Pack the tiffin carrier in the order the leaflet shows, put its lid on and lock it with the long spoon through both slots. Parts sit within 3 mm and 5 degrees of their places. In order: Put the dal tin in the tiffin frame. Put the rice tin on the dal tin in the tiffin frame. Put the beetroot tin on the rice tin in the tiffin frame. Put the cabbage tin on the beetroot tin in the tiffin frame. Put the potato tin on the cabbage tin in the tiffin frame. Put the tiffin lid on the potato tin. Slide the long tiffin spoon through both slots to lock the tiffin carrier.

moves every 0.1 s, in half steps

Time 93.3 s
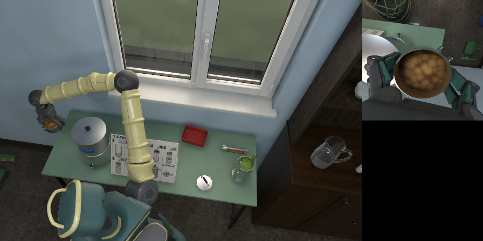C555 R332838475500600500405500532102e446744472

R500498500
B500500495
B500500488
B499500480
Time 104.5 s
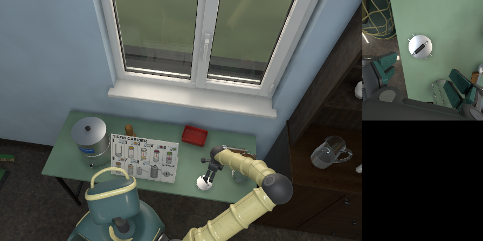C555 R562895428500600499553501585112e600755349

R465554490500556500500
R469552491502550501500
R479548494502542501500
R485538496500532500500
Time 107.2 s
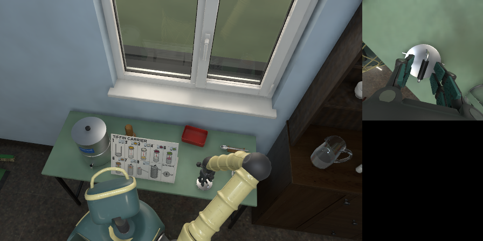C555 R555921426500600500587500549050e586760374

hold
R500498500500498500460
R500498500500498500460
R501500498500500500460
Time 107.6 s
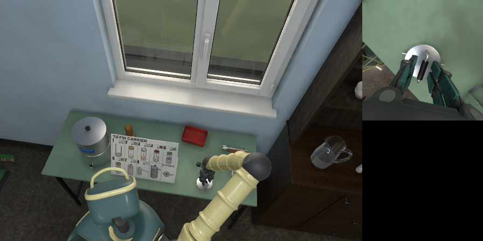C555 R555921427500600500586500550023e586760374

R501500498500502500476
hold
hold
R498494499
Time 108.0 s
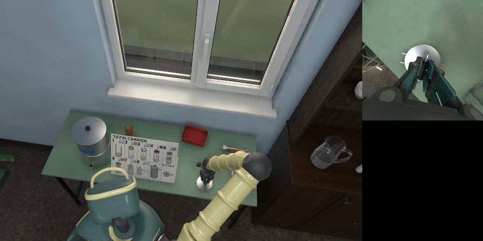C555 R555921426500600500587500550013e586760374

R498482499
R500460500
R500436500
R505412497e510452436
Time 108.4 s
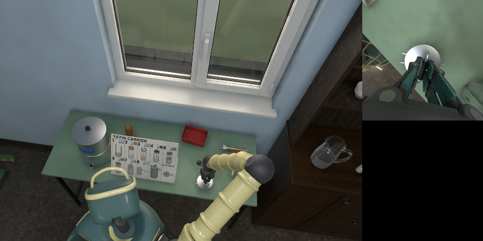C555 R555913426500600500587500550013e588755368

R512392493
R525382486
R542384479
R554390478e530464388
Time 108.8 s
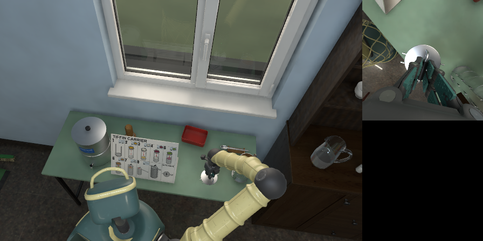C555 R560889424500600501587500550013e593745347

R564394479
R572398481
R582404484499502498500
R592412491
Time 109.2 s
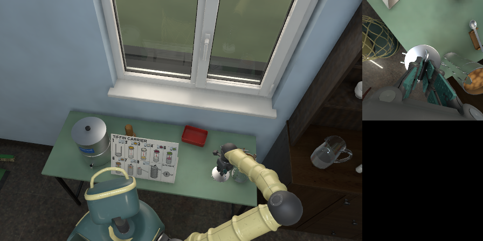C555 R575867419500600501587500549013e599741324

R601422504
R605438518498502499500e519514464
R611454532e517518490
R608476544e516524515
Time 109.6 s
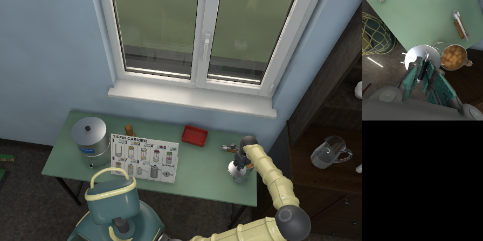C555 R598854422500600500587500549013e603744314

R600498550e518528532
R585512545e516528538
R567518536e514526531
R548518522502502499500e510522522
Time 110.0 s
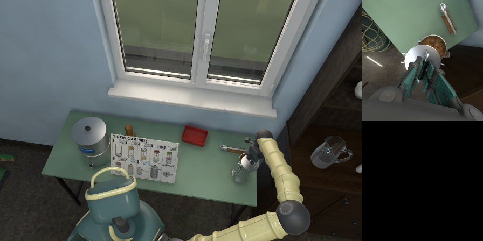C555 R616855431500600499587501549013e607750321

R530514513
R515508506
hold
hold
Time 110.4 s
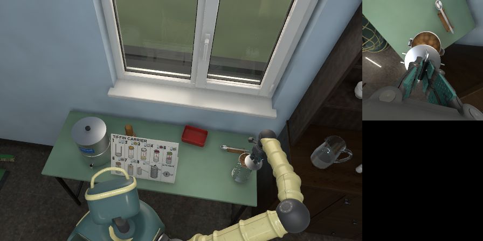C555 R620857433500600500588500548013e608752323

R500498500
hold
R499500504
R497502512501500496500
R493504519502500494500
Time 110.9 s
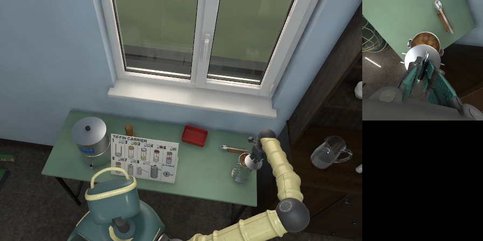C555 R620857434501600501588499548013e608752324

R485506525503500490500
R480506527505500489500
R478506525505500491500
R482508520504500493500
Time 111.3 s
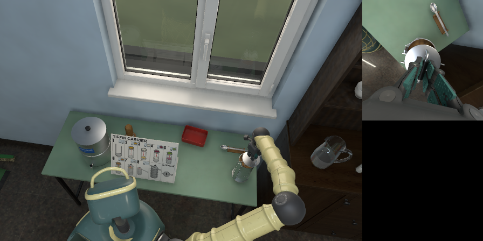C555 R617859438507600503588493547013e604749329

R487510515
R493510508502500499500
R496510505
R496508501
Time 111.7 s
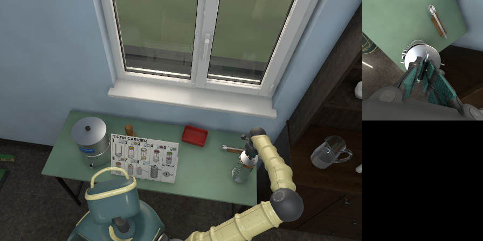C555 R615861441509599505587489547013e604749332

R492506498
R492504498
R494504498
R498508499498500501500
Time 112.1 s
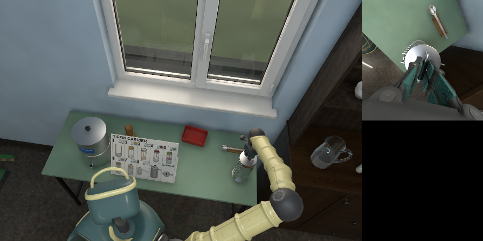C555 R614863441509599505587489547013e604749332

R501510498497500503500
R502510501498500506500
R504510501496500507500
R506512502495500509500
